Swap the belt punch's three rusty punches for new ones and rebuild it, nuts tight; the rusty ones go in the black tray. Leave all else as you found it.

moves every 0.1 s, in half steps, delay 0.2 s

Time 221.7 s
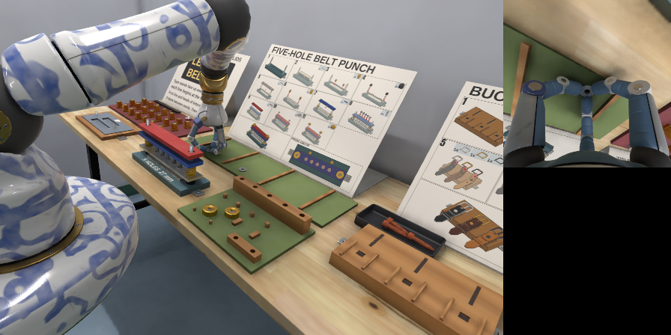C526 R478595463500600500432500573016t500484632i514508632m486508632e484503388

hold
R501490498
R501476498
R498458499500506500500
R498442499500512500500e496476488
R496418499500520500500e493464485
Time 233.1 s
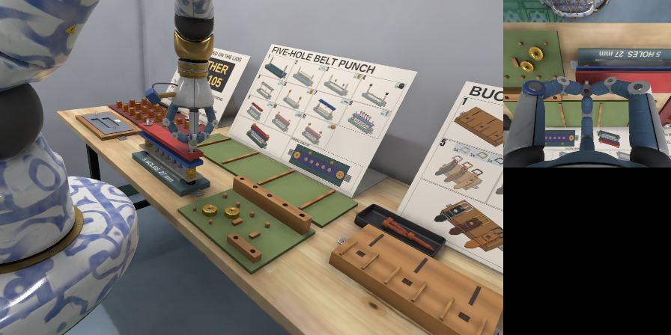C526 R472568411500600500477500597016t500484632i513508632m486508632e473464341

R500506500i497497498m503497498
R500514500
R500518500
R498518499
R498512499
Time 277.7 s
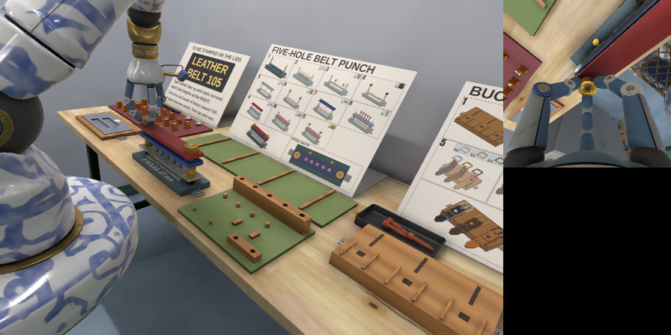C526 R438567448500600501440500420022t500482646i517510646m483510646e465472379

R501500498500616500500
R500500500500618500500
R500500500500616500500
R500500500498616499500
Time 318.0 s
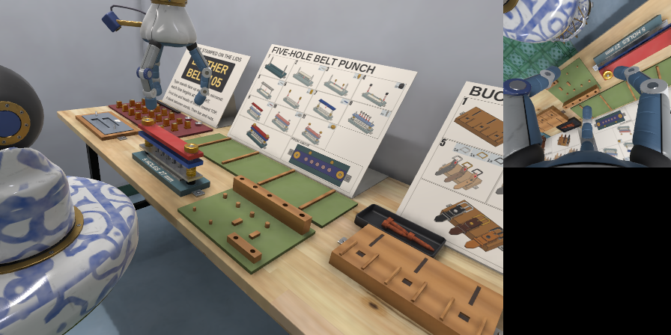C526 R464537393500600500537500593088t500448646i545526647m455526647e419448330

hold
hold
hold
hold
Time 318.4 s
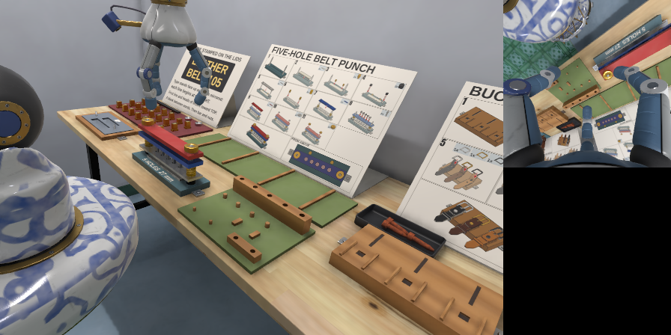C526 R464537393500600500537500593088t500448646i545526647m455526647e419448330

done
